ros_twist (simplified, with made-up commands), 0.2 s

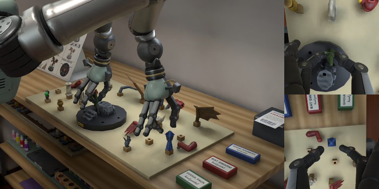R 477 -320 104, 0 -33 -94, -100 0 0, 35, tips 0 -27 144, 23 101 131, 0 26 146, -23 98 133. L 488 61 65, -7 18 -98, 100 0 -7, 8, tips 0 13 143, 23 -77 145, 0 -13 145, -23 -77 145. Base. Camera -264 -1044 638, 61 69 -39, 75 -66 0

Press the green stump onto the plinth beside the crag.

right_twist: {linear: {x: 0.002, y: 0.000, z: -0.001}, angular: {x: 0.00, y: 0.00, z: 0.00}}
right_gripper: {position: 0.035}
right_thumb: {thumb_x: 0.000, thumb_y: 0.000, thumb_z: 0.000}
right_index: {index_x: 0.000, index_y: 0.000, index_z: 0.000}
right_middle: {middle_x: 0.000, middle_y: 0.000, middle_z: 0.000}
right_ring: {ring_x: 0.000, ring_y: 0.000, ring_z: 0.000}
left_twist: {linear: {x: 0.004, y: -0.004, z: 0.028}, angular: {x: 0.00, y: 0.00, z: 0.00}}
left_gripper: {position: 0.000}
left_thumb: {thumb_x: 0.000, thumb_y: 0.000, thumb_z: 0.000}
left_index: {index_x: 0.000, index_y: 0.000, index_z: 0.000}
left_middle: {middle_x: 0.000, middle_y: 0.000, middle_z: 0.000}
left_ring: {ring_x: 0.000, ring_y: 0.000, ring_z: 0.000}
cmd_vel: {linear: {x: 0.000, y: 0.000}, angular: {z: 0.00}}
